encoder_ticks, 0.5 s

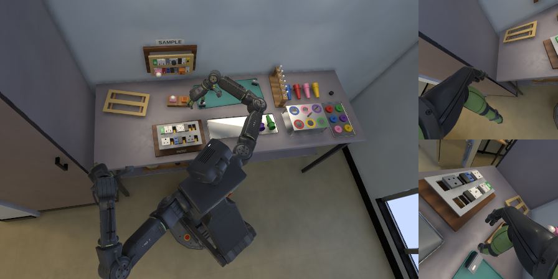R joints 87 62 -72 90 117 -80 -49, 472 -272 106, 0 0 -100, 21 98 0, 55, tips 15 12 124, 24 82 126, 6 82 125, -10 40 66, -21 39 60. L joints 34 116 11 118 117 -84 30, 303 357 305, 0 0 -100, -100 0 0, 96, tips 15 12 123, 21 -106 124, 4 -106 125, -13 -107 122, -28 -104 102. Torso joints 333. Base. Camera -131 301 1377, 26 -35 -90, -63 -77 11
3034,2758,1226,3077,3376,1134,1490,55,15,12,124,24,82,126,6,82,125,-10,40,66,-21,39,60,2438,3369,2170,3393,3374,1091,2389,96,15,12,123,21,-106,124,4,-106,125,-13,-107,122,-28,-104,102,333,0,0,2048

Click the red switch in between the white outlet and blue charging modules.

2986,2838,1225,3046,3318,1217,1555,55,15,12,124,24,82,125,6,82,126,-10,40,66,-21,39,60,2438,3369,2170,3393,3374,1091,2389,96,15,12,123,21,-106,124,4,-106,125,-13,-107,122,-28,-104,102,333,0,0,2048
